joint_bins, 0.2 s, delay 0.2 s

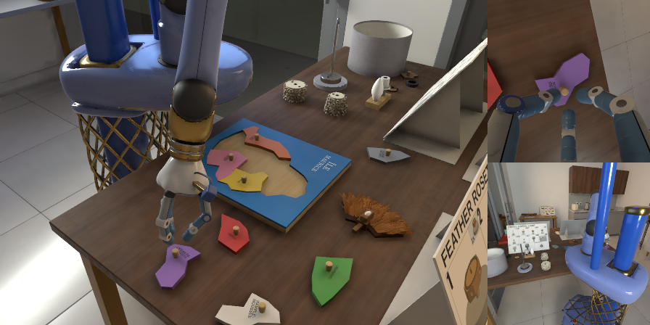R joints 56 49 -21 109 10 7 89, 164 -507 64, -12 -36 -93, -96 -19 19, 23, tips 0 -20 146, 17 10 146, -17 10 146. Torso joints 591. Base. Camera 369 -1007 602, -13 80 -58, 99 15 0

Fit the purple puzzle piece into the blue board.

128 128 128 128 128 128 128 42 128 128 128 128 128 128 128 128 128 128 128 128 128
